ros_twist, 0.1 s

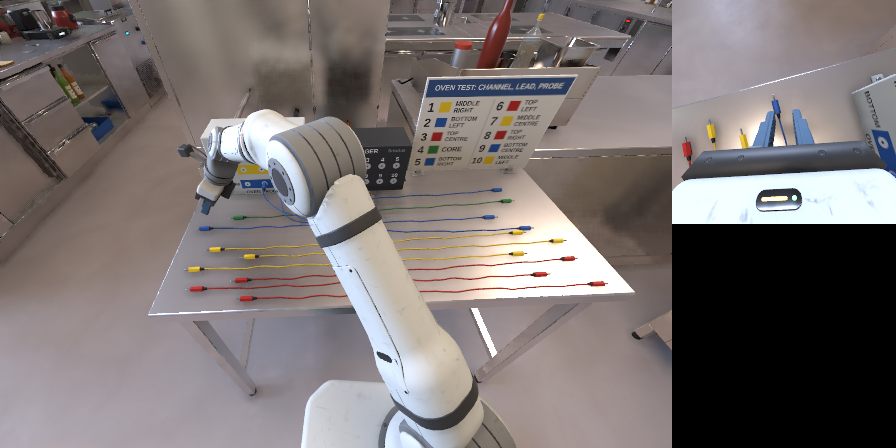R 549 537 83, 4 51 -86, 100 -7 0, 24. Base. Head 3 46. Camera 4 154 591, 70 4 -72, 5 -100 0

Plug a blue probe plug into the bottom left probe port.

twist: {linear: {x: -0.046, y: 0.046, z: -0.048}, angular: {x: 0.04, y: 0.01, z: 0.45}}
gripper: {position: 0.024}
cmd_vel: {linear: {x: 0.000, y: 0.000}, angular: {z: 0.00}}
head: {pan: 0.00, tilt: 0.00}
